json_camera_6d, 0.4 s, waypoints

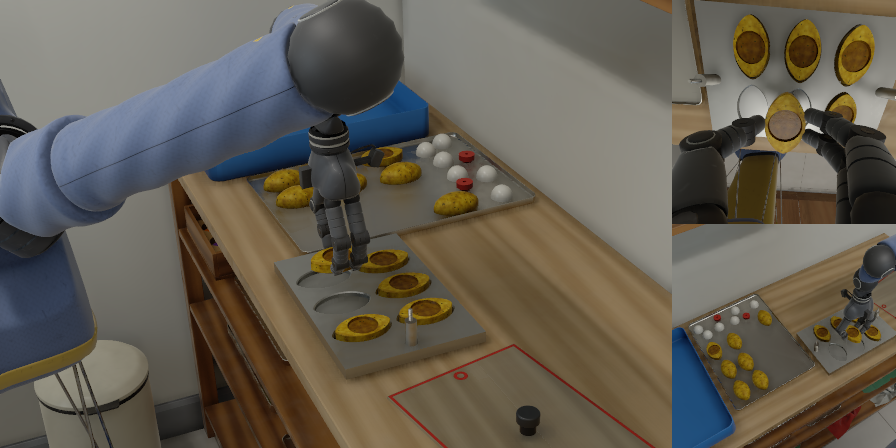R 3 41 1744, 7 87 48, 36 43 -83, 48, tips 0 -36 176, 15 35 178, -15 35 178. Base. Camera 958, -6 -88 -47
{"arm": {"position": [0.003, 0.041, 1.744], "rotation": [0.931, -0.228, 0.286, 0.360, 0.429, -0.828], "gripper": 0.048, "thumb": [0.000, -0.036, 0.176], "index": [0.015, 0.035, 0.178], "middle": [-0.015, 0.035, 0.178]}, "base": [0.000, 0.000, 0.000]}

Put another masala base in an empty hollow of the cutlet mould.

{"arm": {"position": [0.008, 0.078, 1.736], "rotation": [0.931, -0.226, 0.287, 0.359, 0.420, -0.834], "gripper": 0.035, "thumb": [0.000, -0.031, 0.175], "index": [0.015, 0.033, 0.177], "middle": [-0.015, 0.032, 0.177]}, "base": [0.000, 0.001, 0.000]}
